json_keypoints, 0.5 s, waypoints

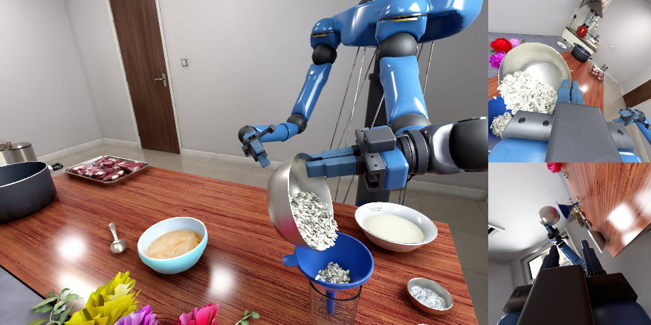R 576 232 128, 8 100 -6, -38 -3 -92, 45. L 626 626 255, 88 -45 -16, -37 -85 37, 6. Camera 835 966 422, -24 -90 -37, -96 28 -6
{"right": {"points": [566.6, 112.6, 135.5, 588.1, 233.0, 158.1, 563.2, 231.1, 97.6]}, "left": {"points": [521.1, 680.2, 275.1, 621.2, 614.5, 260.2, 631.0, 636.8, 250.5]}}

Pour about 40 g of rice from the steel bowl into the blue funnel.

{"right": {"points": [566.4, 112.3, 135.7, 587.9, 232.7, 158.4, 562.9, 230.8, 97.9]}, "left": {"points": [541.6, 665.1, 301.9, 636.5, 606.9, 255.9, 643.1, 625.1, 250.8]}}
